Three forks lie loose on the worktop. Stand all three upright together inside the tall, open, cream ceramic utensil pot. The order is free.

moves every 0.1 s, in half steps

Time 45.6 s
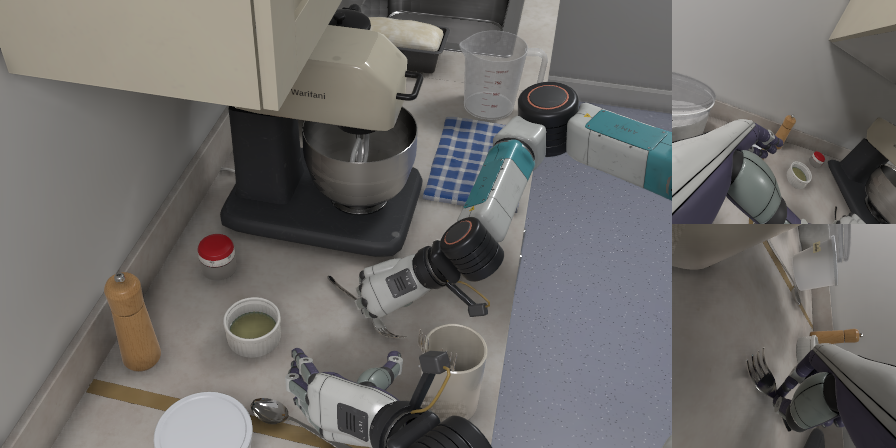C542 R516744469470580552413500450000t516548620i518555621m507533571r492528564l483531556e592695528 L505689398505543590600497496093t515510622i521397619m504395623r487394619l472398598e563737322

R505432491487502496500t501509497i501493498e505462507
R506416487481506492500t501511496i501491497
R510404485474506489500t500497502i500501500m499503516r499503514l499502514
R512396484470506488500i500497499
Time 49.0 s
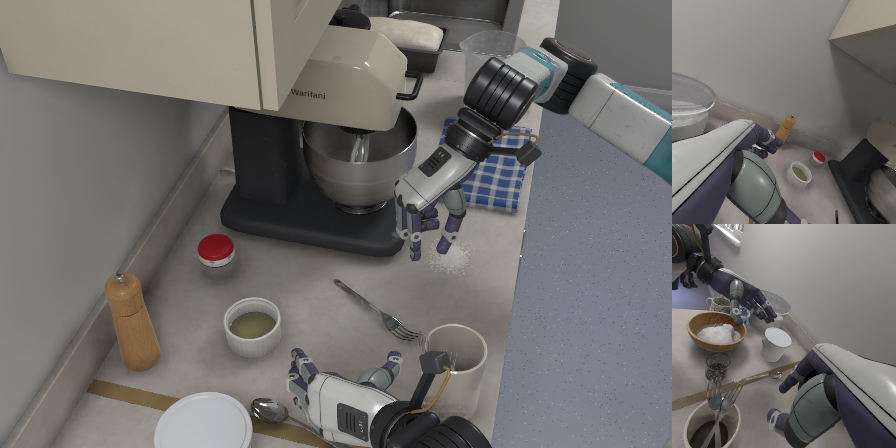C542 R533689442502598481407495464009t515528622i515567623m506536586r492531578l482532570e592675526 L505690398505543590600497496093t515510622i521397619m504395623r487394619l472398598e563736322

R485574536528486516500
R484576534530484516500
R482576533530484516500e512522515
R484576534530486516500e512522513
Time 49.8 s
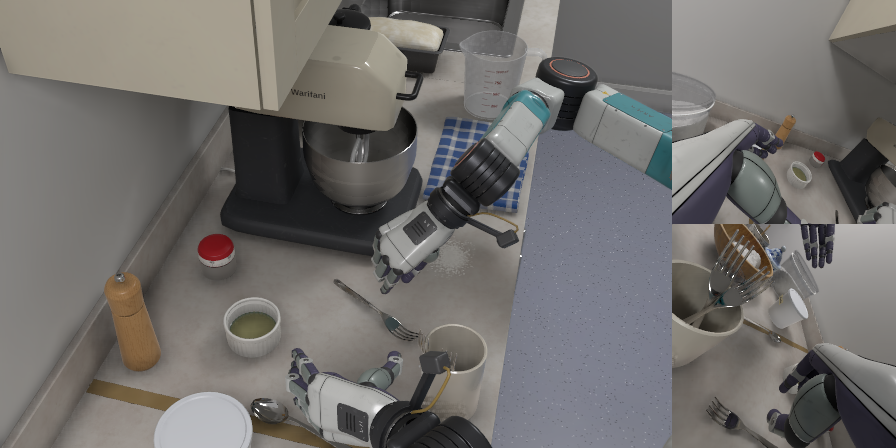C542 R525723459478595524419497441009t515528622i515568623m506537587r492531578l482532570e597687532 L505690398505543590600497496093t515510622i521397619m504395623r487394619l472398598e563736322

R488576530526486515500
R489570526522488511500
R492560519515492508500
R494546513511496507500
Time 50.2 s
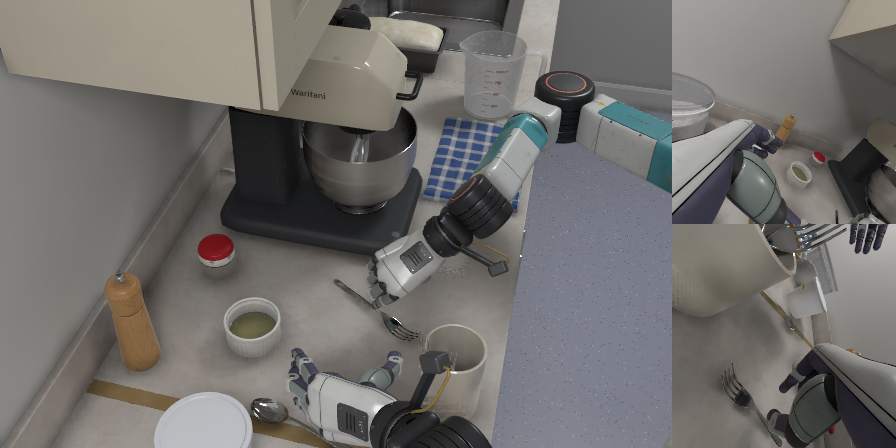C542 R522737465469588536424500435009t515528622i515568623m506537587r492531578l482532570e599694534 L505689398505543590600497496093t515510622i521397619m504395623r487394619l472398598e563736322

R497530508507498505500
R499516504504498501500
hold
hold
hold
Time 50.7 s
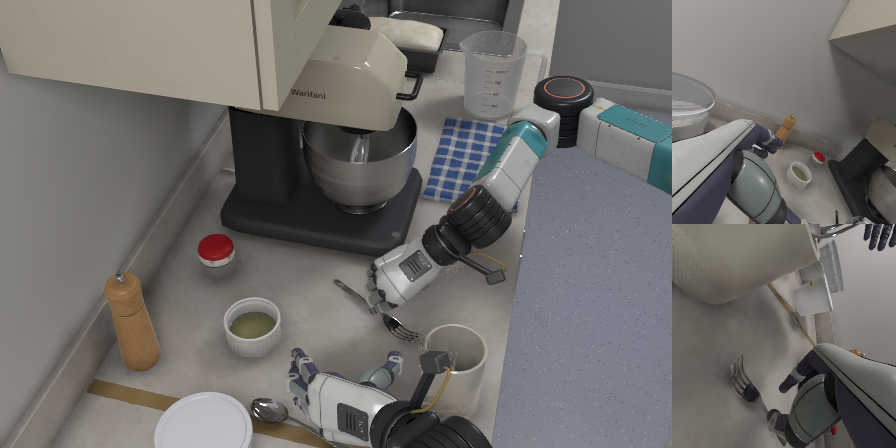C542 R521740466467587538425501434009t515528622i515568623m506537587r492531578l482532570e599697534 L505689398505543590600497496093t515510622i521397619m504395623r487394619l472398598e563736322

R500508500e500498502
R498516502
R497524504
R497528506
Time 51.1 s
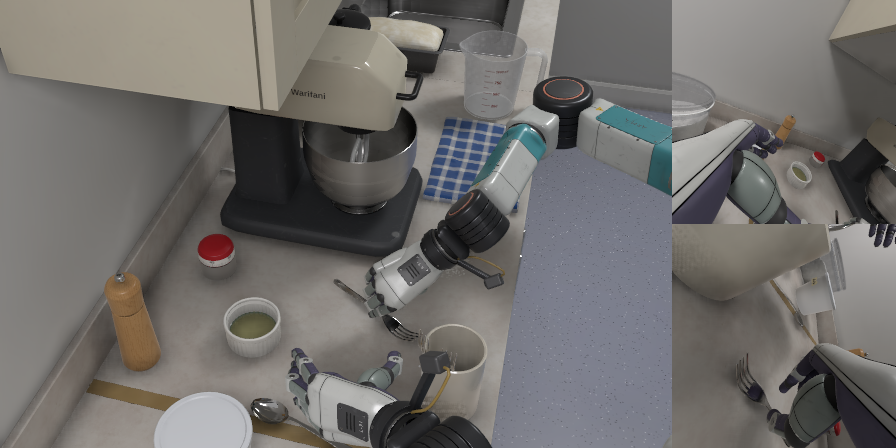C542 R521743466467587538425501434009t515528622i515568623m506537587r492531578l482532570e599698534 L505689398505543590600497496093t515510622i521397619m504395623r487394619l472398598e563736322

R499526504
R498520502
R500512500
hold
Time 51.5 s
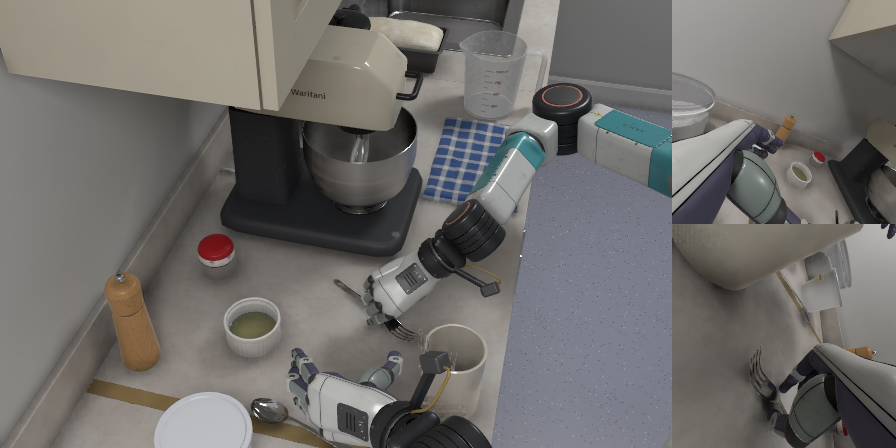C542 R521748467467587538425501434009t515528622i515568623m506537587r492531578l482532570e600701534 L505689398505543590600497496093t515510622i521397619m504395623r487394619l472398598e563736322

hold
Rt500501501i500497500
Rt501505500i501494499
hold
Rt500506500
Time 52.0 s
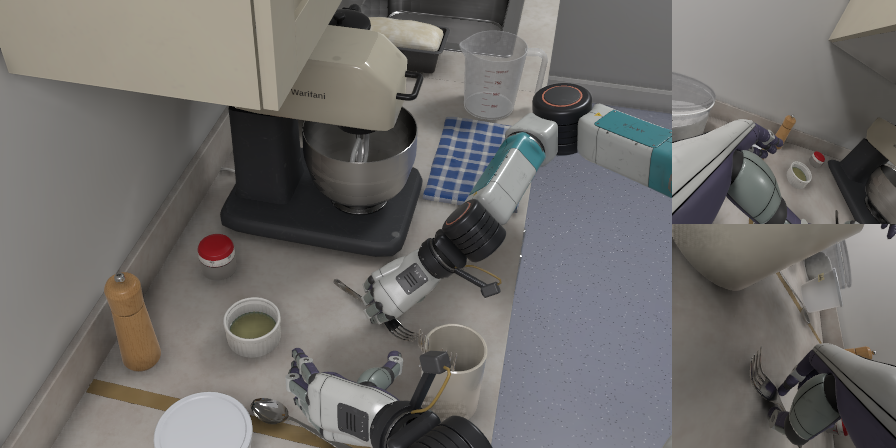C542 R521748467467587538425501434003t515531622i516562622m506537587r492531578l482532570e600701534 L505689398505543590600497496093t515510622i521397619m504395623r487394619l472398598e563736322

Ri500502500
Rt500504500
Rt501504500
Rt501505500i500503501
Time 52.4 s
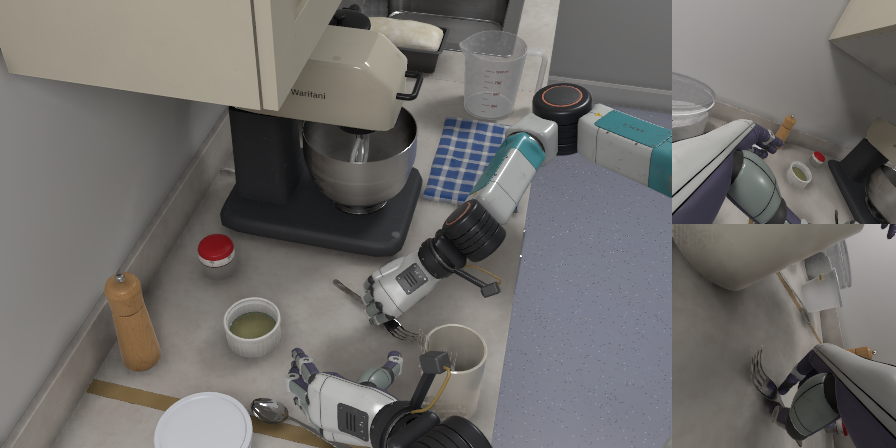C542 R521748467467587538425501434000t514535622i516564622m506537587r492531578l482532570e600701534 L505689398505543590600497496093t515510622i521397619m504395623r487394619l472398598e563736322

Rt500505500i499504501
Rt500505500i499506501
Rt500505500
Rt501505499
